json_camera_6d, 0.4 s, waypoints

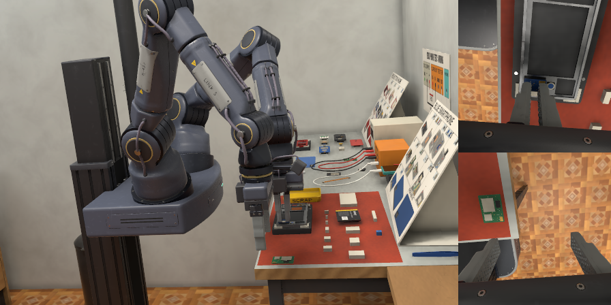R 71 172 1116, 11 97 21, -16 23 -96, 87. L 138 162 1361, 10 97 22, 98 -6 -18, 8. Base. Camera 1286, -10 -97 -22
{"right": {"position": [0.071, 0.172, 1.116], "rotation": [0.981, -0.068, -0.182, -0.162, 0.229, -0.960], "gripper": 0.087}, "left": {"position": [0.138, 0.162, 1.361], "rotation": [0.158, -0.232, 0.960, 0.983, -0.060, -0.176], "gripper": 0.008}, "base": [0.000, 0.000, 0.000]}

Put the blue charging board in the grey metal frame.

{"right": {"position": [0.071, 0.172, 1.116], "rotation": [0.981, -0.068, -0.182, -0.162, 0.229, -0.960], "gripper": 0.087}, "left": {"position": [0.138, 0.170, 1.362], "rotation": [0.158, -0.231, 0.960, 0.983, -0.060, -0.176], "gripper": 0.012}, "base": [0.000, 0.000, 0.000]}
